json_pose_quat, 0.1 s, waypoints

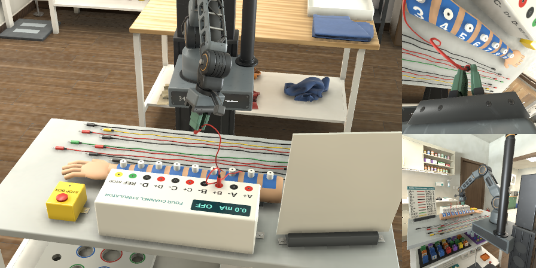R 535 40 197, 16 -25 -96, 57 -77 29, 11. Base. Camera 1871 183 1035, -83 -8 -54, -10 99 0
{"arm": {"position": [0.535, 0.040, 0.197], "rotation": [0.143, 0.939, 0.309, 0.038], "gripper": 0.011}, "base": [0.000, 0.000, 0.000]}

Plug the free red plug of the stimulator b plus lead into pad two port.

{"arm": {"position": [0.548, 0.094, 0.209], "rotation": [0.095, 0.961, 0.232, 0.113], "gripper": 0.000}}
